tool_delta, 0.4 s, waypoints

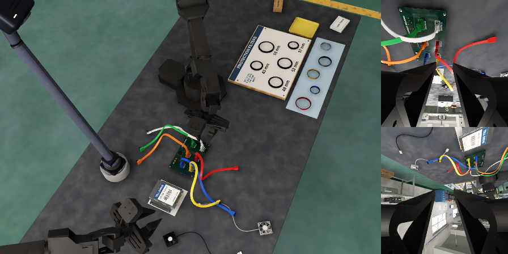R -172 1003 341, 63 57 53, -64 0 77, 29. L -39 1113 641, -17 92 -36, 90 0 -44, 26. Camera 1234, -6 85 53, 100 7 0

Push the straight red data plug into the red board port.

R499500501500501499500 L511548419495460494500
